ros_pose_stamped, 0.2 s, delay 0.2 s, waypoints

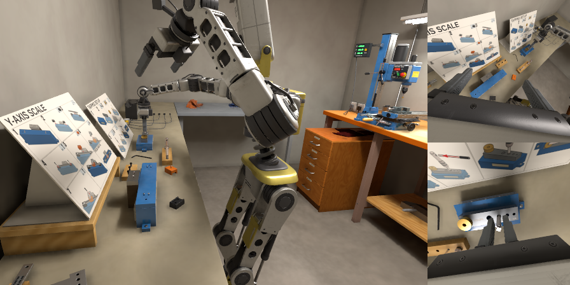R 480 -511 93, 0 0 -100, 1 -100 0, 19. L 423 189 452, 41 -62 -67, -79 -60 8, 110. Base. Camera 449 893 480, -25 -92 -32, -97 24 5
right_pose: {position: {x: 0.4801, y: -0.5114, z: 0.0931}, orientation: {x: -1.000, y: -0.004, z: 0.000, w: 0.001}}
right_gripper: {position: 0.0187}
left_pose: {position: {x: 0.4232, y: 0.1887, z: 0.4518}, orientation: {x: 0.825, y: -0.392, z: 0.347, w: 0.213}}
left_gripper: {position: 0.1100}
base: {forward: 0.0000, left: 0.0000, turn_left: 0.000}

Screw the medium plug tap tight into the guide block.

right_pose: {position: {x: 0.4804, y: -0.5122, z: 0.0929}, orientation: {x: -0.895, y: -0.446, z: -0.003, w: 0.002}}
left_pose: {position: {x: 0.4238, y: 0.1877, z: 0.4519}, orientation: {x: 0.825, y: -0.392, z: 0.347, w: 0.213}}
base: {forward: 0.0000, left: 0.0000, turn_left: -0.001}
